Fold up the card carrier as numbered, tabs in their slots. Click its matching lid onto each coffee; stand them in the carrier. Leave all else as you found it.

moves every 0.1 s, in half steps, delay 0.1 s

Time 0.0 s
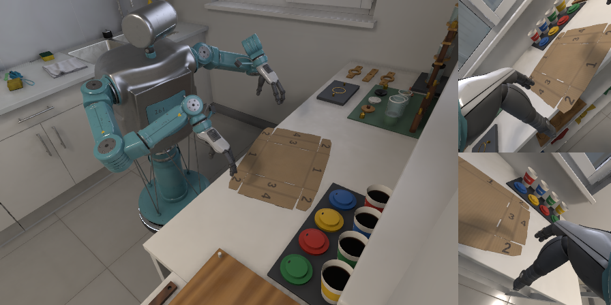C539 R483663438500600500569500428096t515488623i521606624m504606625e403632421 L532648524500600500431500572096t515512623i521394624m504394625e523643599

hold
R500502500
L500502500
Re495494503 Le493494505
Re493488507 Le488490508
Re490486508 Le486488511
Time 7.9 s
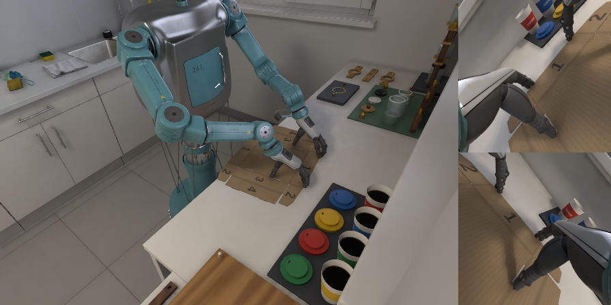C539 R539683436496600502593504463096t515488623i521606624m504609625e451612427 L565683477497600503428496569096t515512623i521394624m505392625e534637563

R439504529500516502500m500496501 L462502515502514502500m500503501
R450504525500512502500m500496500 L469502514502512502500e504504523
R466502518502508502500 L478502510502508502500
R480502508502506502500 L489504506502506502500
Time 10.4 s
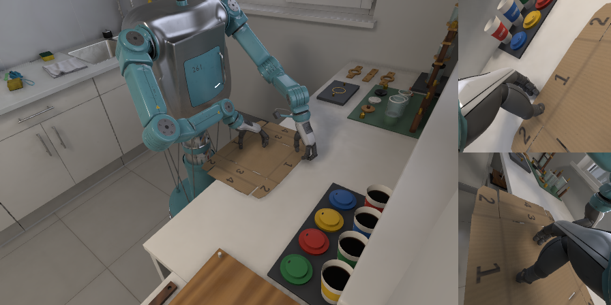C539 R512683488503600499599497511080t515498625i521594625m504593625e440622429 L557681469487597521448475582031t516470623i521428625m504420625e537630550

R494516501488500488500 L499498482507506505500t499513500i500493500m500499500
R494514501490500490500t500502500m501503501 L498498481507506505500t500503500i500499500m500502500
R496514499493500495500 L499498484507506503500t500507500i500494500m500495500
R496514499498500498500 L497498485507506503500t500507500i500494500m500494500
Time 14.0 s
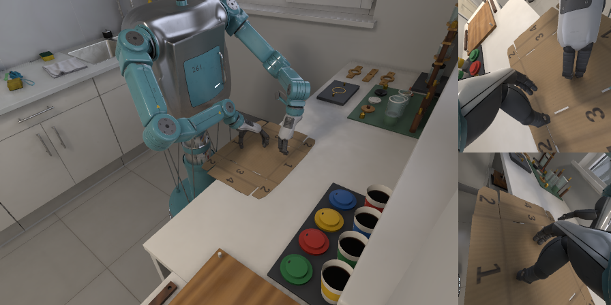C539 R512683488501600501599499511078t516502624i521594625m504594625e441621429 L546675477517594530547466581060t515491625i521416625m504416625e543624551

L505500495500516500500
Rt503504501 L505502495500516500500
Rt502503501m500503501 L505502497500516500500
Rm501503501 L504496503500516500500
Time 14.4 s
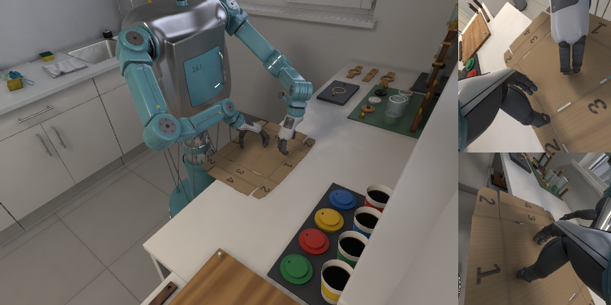C539 R512683488501600501599499511076t517503625i521594625m504594625e441621429 L547675476521594527557466575060t515491625i521416625m504416625e543623549

Rt501502501 L503470535498514502500
Rt501501500 L500448571495514505500
Rt501500500 L490452596497518506500
R494522497t500497500i500503500m500506501 L474472603499522504500e524504596
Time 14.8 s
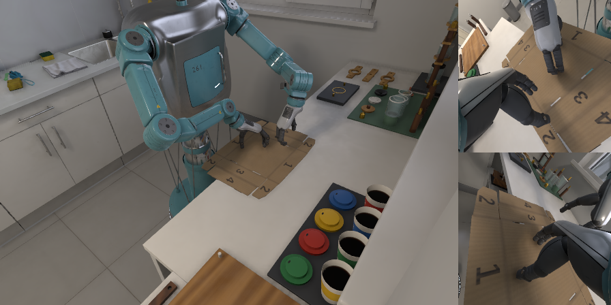C539 R512683488501600501599499511076t517503625i521594625m504594625e441621429 L547668486522595522566469568060t515491625i521416625m504416625e547623556

R494504497t500494500i500504500m500509501 L456490601502528502500
R495486495502498502500t499501500i500496500m500499501 L441500595502532500500
R508482481500486502500t499502500i500495500m500497500 L423510573502536500500
R517488467498474500500t499502499i500495500m500491499 L409516548502538500500
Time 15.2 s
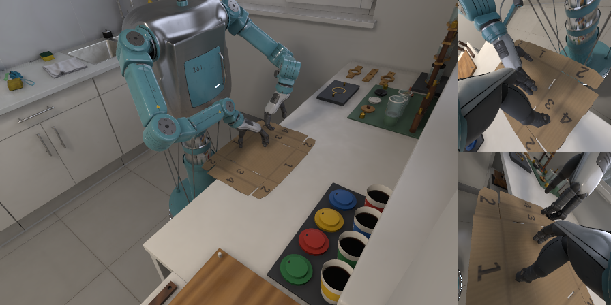C539 R512681488500600502599500512079t516501625i521594625m504596626e441621428 L537666506526595517579469553060t515491625i521416625m504416625e550624575

R519496457498470500500t499502499i500497500m500497499e510446469 L401520528502540500500
R521498457500468500500t499498499i500499500m500501499 L399522517500540498500
R520498459500468500500t500516500i500488500m500495499 L404526510495538493500
R520500461500468500500t500502500i500499500m500498500 L409532505492534486500
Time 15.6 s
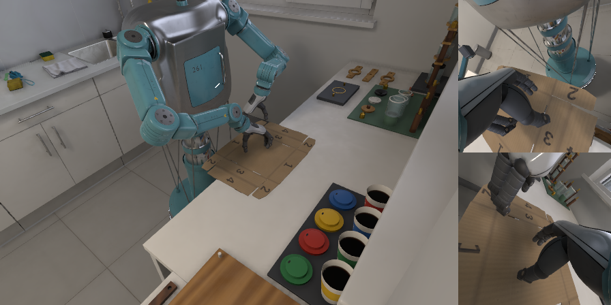C539 R516680479500600500594500534073t515503624i521590625m504592625e443610422 L517670511532594508590467528060t515491625i521416625m504416625e546628577

R517508465500472500500 L415536498489532482500
R514520472500478500500 L424542493489528482500
R507528483t500497500 L449554490492520486500
R503530494 L474560489
